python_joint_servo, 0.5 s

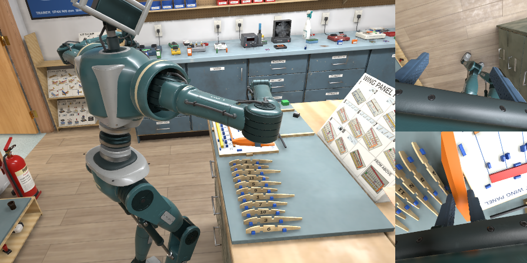R joints 66 83 -74 124 -97 85 -85, 345 -358 87, 1 -1 -100, 81 59 0, 23. L joints 91 93 -79 115 -86 101 -134, 332 445 193, 0 1 -100, 40 -92 -1, 110. Torso joints 426. Base. Camera -388 -870 637, 57 66 -49, 73 -68 -6
right.servo_j([1.152, 1.450, -1.290, 2.156, -1.696, 1.485, -1.492])
right.gripper.move(0.023)
left.servo_j([1.584, 1.624, -1.383, 2.016, -1.493, 1.755, -2.335])
left.gripper.move(0.110)
torso.move(0.426)
base.move(0.000, 0.000, 0.000)

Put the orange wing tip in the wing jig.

right.servo_j([1.209, 1.286, -1.417, 2.198, -1.770, 1.474, -1.520])
right.gripper.move(0.000)
left.servo_j([1.585, 1.625, -1.382, 2.017, -1.492, 1.757, -2.335])
